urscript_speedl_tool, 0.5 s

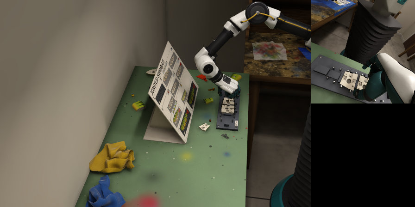R 280 1143 1458, 5 98 21, 96 1 -27, 40, tips 15 9 124, 15 84 126, 7 44 74, -10 40 66, -22 39 60. Base. Camera 1226, -3 63 78, 100 5 0

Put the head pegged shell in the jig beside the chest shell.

speedl(in_tool([0.068, -0.042, -0.086, -0.10, -0.24, 0.30]), a=5)
rq_move(138)
set_thumb([0.000, -0.003, 0.000])
set_index([-0.001, 0.004, -0.002])
set_middle([0.000, 0.000, 0.000])
set_ring([0.000, 0.000, 0.000])
set_little([0.000, 0.000, 0.000])
set_base([0.000, 0.000, 0.000])
